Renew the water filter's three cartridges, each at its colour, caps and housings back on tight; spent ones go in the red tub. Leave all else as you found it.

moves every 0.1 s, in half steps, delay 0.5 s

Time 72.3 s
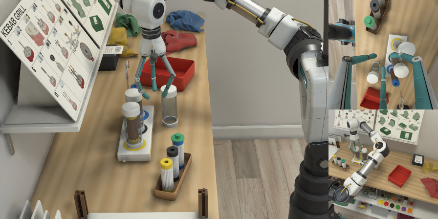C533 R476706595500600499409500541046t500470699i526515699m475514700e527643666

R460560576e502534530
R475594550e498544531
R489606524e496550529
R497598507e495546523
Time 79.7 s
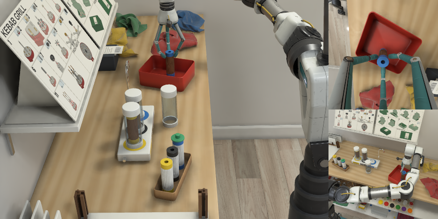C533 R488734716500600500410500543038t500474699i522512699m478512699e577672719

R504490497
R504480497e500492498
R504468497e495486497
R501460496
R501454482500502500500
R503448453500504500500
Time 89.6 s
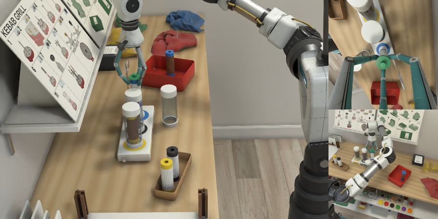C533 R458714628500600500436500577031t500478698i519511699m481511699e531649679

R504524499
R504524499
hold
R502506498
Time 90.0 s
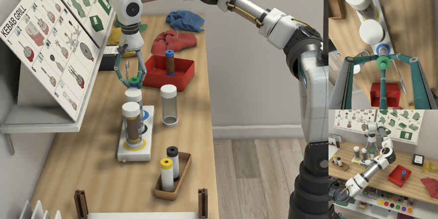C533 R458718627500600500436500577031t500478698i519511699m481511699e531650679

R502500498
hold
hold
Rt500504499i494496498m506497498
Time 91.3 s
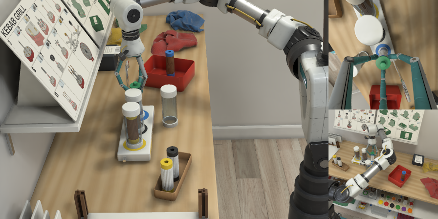C533 R458723628500600500436500577035t500476699i520512699m479512699e530653680

Ri502501500m498501500
Ri501501500
hold
hold
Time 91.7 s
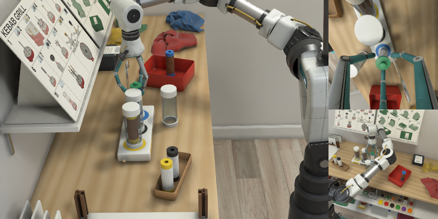C533 R458723628500600500436500577059t500463699i531517699m469518699e530653680

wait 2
R502488498
R502470498
R504442497
R504414497
R514398496500490500500e510464488
R531398494500476500500e520458495
R559432492500462500500
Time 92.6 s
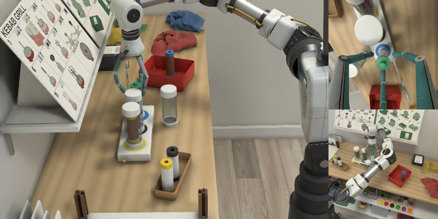C533 R458723628500600500436500577066t500461699i534520700m466519700e531653680

R587480490502454500500
R606524489502450500500
R614546490500450500500
R604548489500450498500
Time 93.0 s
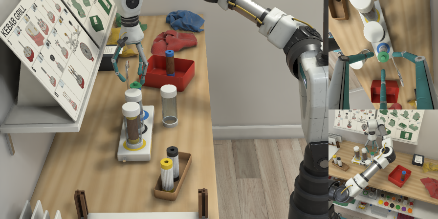C533 R459709628500600500434500575066t500461699i534520700m466519700e532648679

R585546490500450498500
R559536492500460498500e520520529
R533526493500476498500
R516512496500490498500
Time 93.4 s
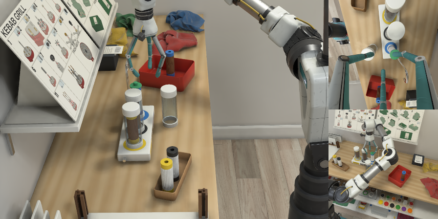C533 R473706627499600501417499556066t500461699i534520700m466519700e538645684

hold
hold
hold
hold
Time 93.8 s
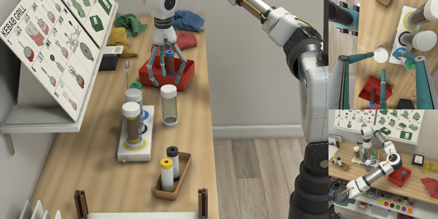C533 R486714626499600500405499532066t500461699i534520700m466519700e543650693

hold
R502518498
R504536497
R504550499
R502548498
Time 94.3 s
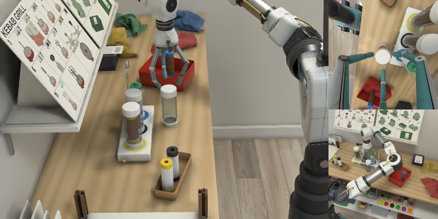C533 R487715626500600500405500530066t500461699i534520700m466519700e544650693

R502534498
hold
hold
hold
hold
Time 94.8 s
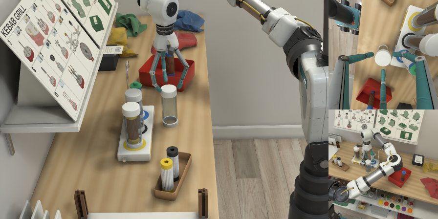C533 R487720626500600500405500530066t500461699i534520700m466519700e543652694

Rt500505500i496497500m505498500
hold
Rt500505500i496497500m505497500
Rt500505500i495498500m504497500
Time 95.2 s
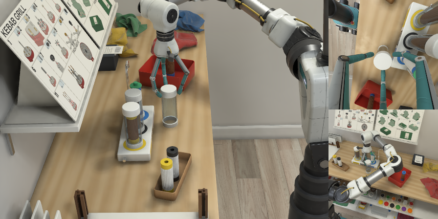C533 R487724626500600500405500530066t500461699i534520700m466519700e543654695

Rt500504499i495497499m505496499
Rt500508498i490494497m511493497
Rt500511497i486492496m515491496
hold
R504486497
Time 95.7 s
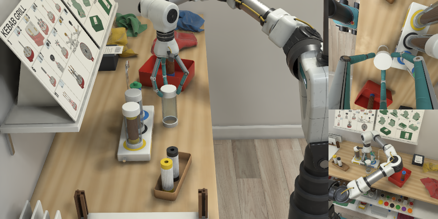C533 R487724626500600500405500530056t500466700i530517700m470518700e543654695

R504468497
R502438498e510478499
R502408498e508464489
R500384498500494500500e510456484
R495370497500482500500e505456479
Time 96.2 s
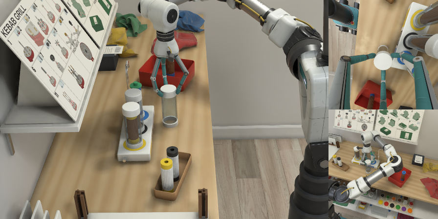C533 R487725626500600500405500530053t500468699i528517699m472517699e543654695

R488366498500472500500e500454472
R480366499502466500500
R468370501502466500500
R450378501502466500500t500509498i488491496m514492496
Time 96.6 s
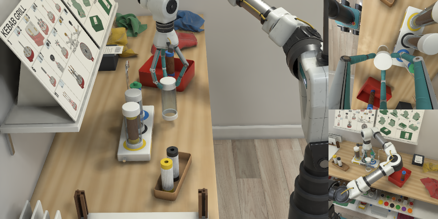C533 R487714626500600500404500530053t500468699i528517699m472517699e544651694

R426400503500466500500
R402432506500464500500
R392464507500464502500
R398492506502466502500
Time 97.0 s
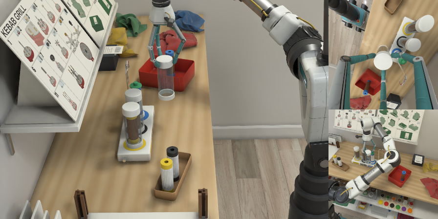C533 R484692626500600500401500515053t500468699i528517699m472517699e544643689

R424506505502472502500
R456514502502482502500e478510473
R482512501t500510498i487493497e493506493
Re500502502
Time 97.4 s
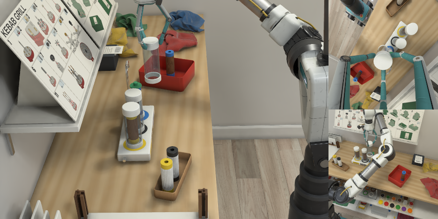C533 R471677627501600499400501494053t500467699i529515699m472517699e538637678

hold
hold
hold
R502498498
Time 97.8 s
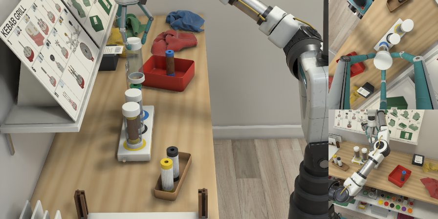C533 R458678628501600500402501479053t500467699i529515699m472517699e531638668

hold
hold
R501508496500510500500
R501518496500518500500
R501528496500518500500
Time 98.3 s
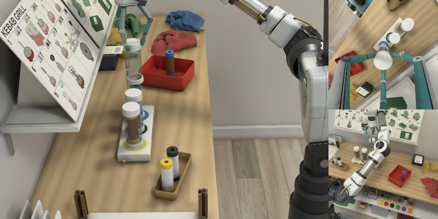C533 R458679628500600500402500479053t500467699i529516699m472517699e531638668

R502530498
R502540498
R504552497500502502500
R504576497500502500500
R502596498m512491497
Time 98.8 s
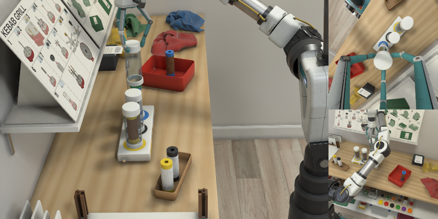C533 R458681628500600500401500485053t500467699i529516699m472517699e531639669

R502606500500502500500
R502602498500502500500e498546531
R504580497e499534522
R504556497498504500500e500524516
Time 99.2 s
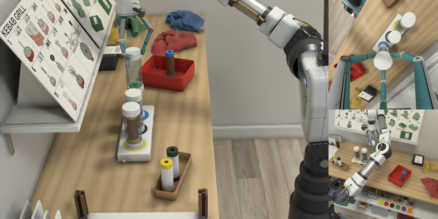C533 R458689628500600500401500488053t500467699i529516699m472517699e531642671

R504536497
R504524497
R504514497500500500500
hold
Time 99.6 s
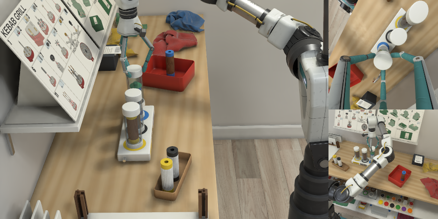C533 R458706628500600500401500489053t500467699i528516699m472516699e530649677

hold
R502498498
hold
hold
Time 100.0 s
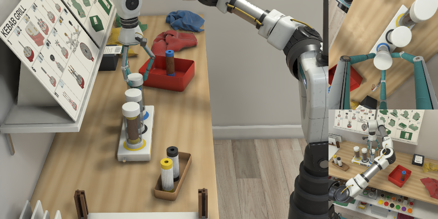C533 R458713628500600500400500491053t500467699i528516699m472516699e530652679

R502498498500522500500t500512498i485491497m516491496
R502498498500550500500t500513497i484490496m517491495
R502498498500586500500m516490496
R502498498500614500500i483491496
R502498498500630500500m515489496e506484497
R502498498500638500500
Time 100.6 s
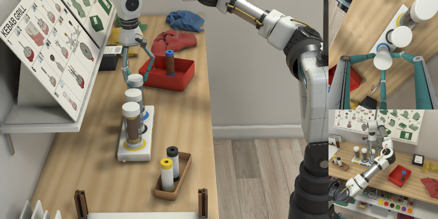C533 R458713628500600500400500491053t500467699i528516699m472516699e530653679

R502498498500640500500
R501498496500640500500
R501498496500640500500
R503498495500640500500e503484493
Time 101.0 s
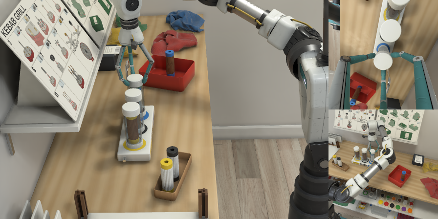C533 R458713628500600500408500540052t500467699i529515699m473517699e530652679

R502498498500640500500
R502498498500640500500
R502498498500640500500
R502498498500642500500
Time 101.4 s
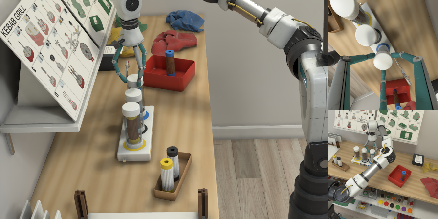C533 R458714628500600500465500594052t500467699i528516699m472516699e531649679

R502498498500642500500e507480493
R502498498500640500500
R502498498500640500500
R502498498500640500500
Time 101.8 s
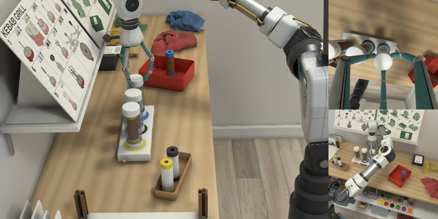C533 R458714628500600500544500590052t500467698i528516699m472517699e532646678

R502498498500640500500e500500500
R502498498500640500500
R502498498500640500500e496508503
R502498498500642500500
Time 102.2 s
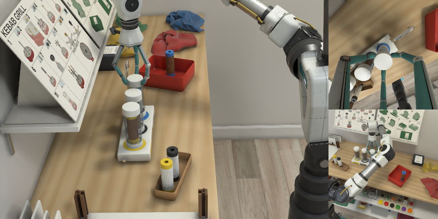C533 R458714628500600500596500530052t500468698i528516699m472517699e533643676

R502498498500642500500
R502496498500640500500e498504500
R502496498500640500500e496508503
R502498498500640500500
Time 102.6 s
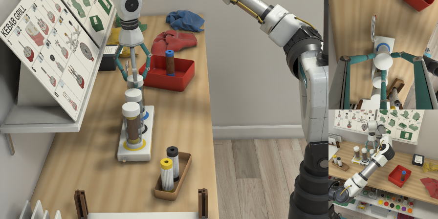C533 R458714628500600500587500451052t500468698i529516699m472517699e534641676

R502496498500640500500
R504496497500634500500
R504496497500596500500
hold
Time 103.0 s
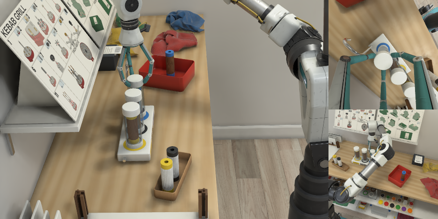C533 R458714628500600500524500403052t500467698i529516699m473517699e534640675

Rt500512498i482491495m515488495
hold
hold
R502496498
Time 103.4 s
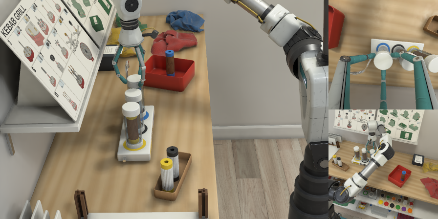C533 R458714628500600500448500414052t500467698i529516699m473517699e534640675

Rt500506499i491495498m508494498
Rt500501500i500500501m501500500
R502498498502492500500t500499500i501501500m499501500
R502498498502482500500t500499500i501501500m499501500
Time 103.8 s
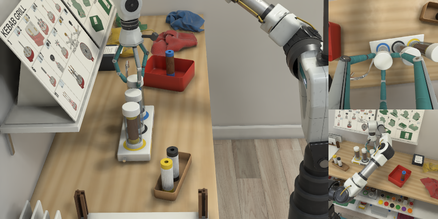C533 R458714628500600499437500422052t500467699i528516699m472516699e535639675

R502498498502456500500t500498500i501501500m498501500
R504498497500420500500i501500500
R504498497500390500500m499500500
R502498498500374500500i501500500m499500500
R502498498500370500500i501501500e493522509
R502496498500368500500
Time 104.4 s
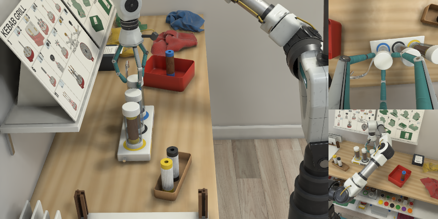C533 R458714628500600500442500419057t500465699i530518700m470518699e534639674

R504496497500368500500t500499501
R504498497500368500500
R502498498500368500500
R502498498500368502500e495520509
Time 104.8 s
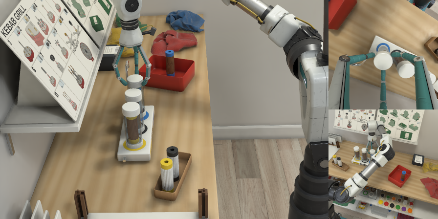C533 R458714628500600500499500400059t500464699i531518700m469518699e534642676

R502496498500368502500
R504496497500368500500
R504498497500368500500
R502498498500368500500e492518503
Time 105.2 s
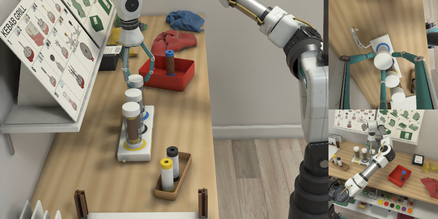C533 R458714628500600500569500428060t500463700i532518700m469518699e533645677

R502498498500368500500
R501496496500368500500
R501498496500368502500
R502498498500368502500e496510503
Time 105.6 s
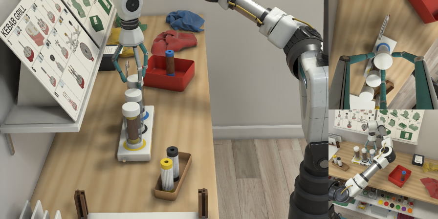C533 R458714628500600500600500496060t500463700i532518700m469518699e532648678

R504498499500368502500
R504496497502368500500
R504496497502368500500
R502498498500368500500
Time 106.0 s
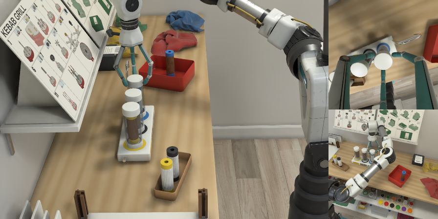C533 R458714628500600500575500566060t500463700i532518700m469518699e531651679

R502496498500368500500
R502498498500368500500e494514501
R502498498500390500500
R502498498500430500500
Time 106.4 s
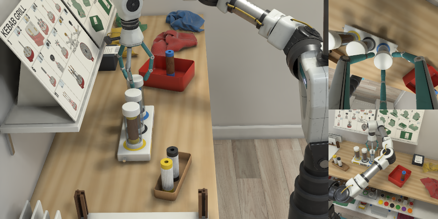C533 R458714628500600500508500600060t500463700i532518700m469518699e530652679

hold
hold
hold
hold
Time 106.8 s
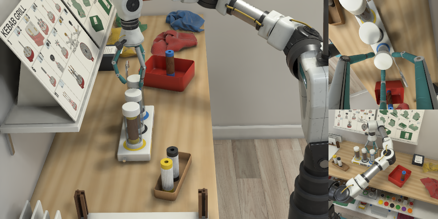C533 R458714628500600500437500578060t500463700i532518700m469518699e529655680

R502496498500502500500t500504500i497498500m502499500
R502496498500504500500t500506500i496497500m504498500
R502496498500510500500t500506500i496497500
R502498498500520500500t500501499i500500499m500500501
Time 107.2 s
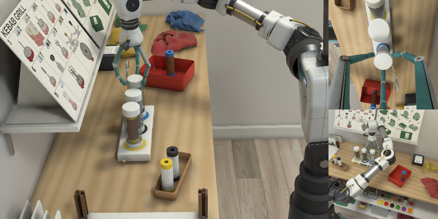C533 R458714628500600500422500562060t500463700i532518700m469518699e529655680

R502498498500544500500t500506498i493496498m506496499
R502498498500568500500t500512497i485492497m513491497
R502498498500596500500t500516496i480490495m518489494
R502496498502616502500m517490495e504488497
R502496498502630500500i482490495
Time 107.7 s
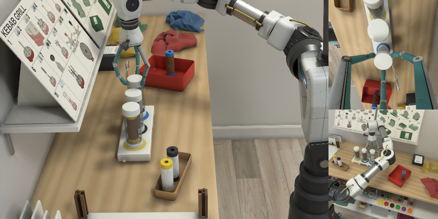C533 R458714628500600500424500565055t500467700i530517700m471517700e529655680

R502496498500636500500
R502498498500638500500m517490495
R502496498500638502500e508486501
R504496497500638500500
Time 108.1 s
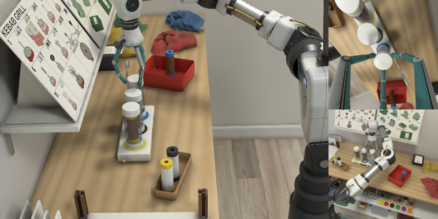C533 R458714628500600500456500590052t500468699i528516699m472516699e529655680

R504496497500636500500
R504498497500636500500
R502496498500636500500e505484495
R504496497500638500500
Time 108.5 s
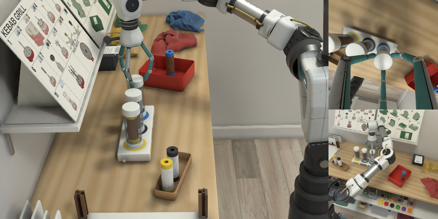C533 R458714628500600500532500595052t500468699i528517699m472516699e530653679

R504496497500638500500
R504496497500638500500
R504496497500638500500
R504496497500638500500
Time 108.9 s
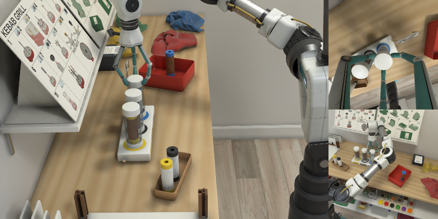C533 R458714628500600500590500544052t500468699i528517699m472517699e531650679

R504496497500636500500e503486493
R504496497500636500500
R504496497500636500500
R504496497500638500500e505482491
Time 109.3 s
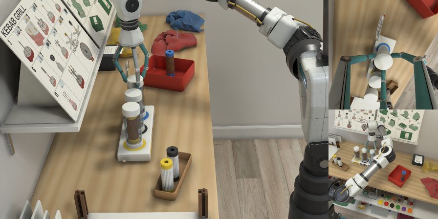C533 R458714628500600500594500466052t500468699i528516699m472517699e532647678

R501496496500638500500
R501496496500638500500
R501496496500630500500
R502496498500592500500
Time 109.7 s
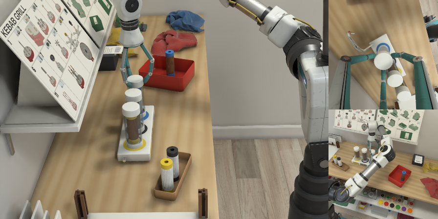C533 R458714628500600500542500409052t500468699i528516699m472516699e533645677

R502496498500550502500
hold
hold
Rt500514498i482489495m517489495
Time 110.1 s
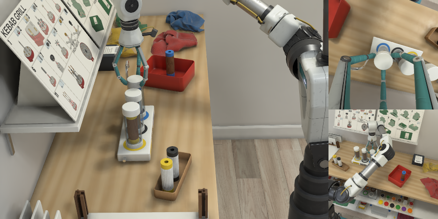C533 R458714628500600500464500407052t500468699i528516699m472516699e534641676

hold
Rt500507499i491495498m508494498
Rt500500499i500501500m500501500
R504496497500492500500t500500499i501501500m499501500
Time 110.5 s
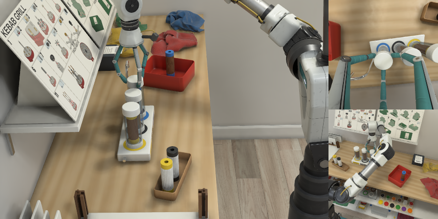C533 R458714628500600500438500422052t500468699i528516699m472516699e535640675

R504496497500480500500t500499500i501501500m499501500
R504498497502454500500t500499500i501501500m498501500
R502498498502420500500t500499500e492512501
R502498498502390500500
R501498496500374500500i501500500
R502498498500370500500t500499500m499501500
R502498498500368500500
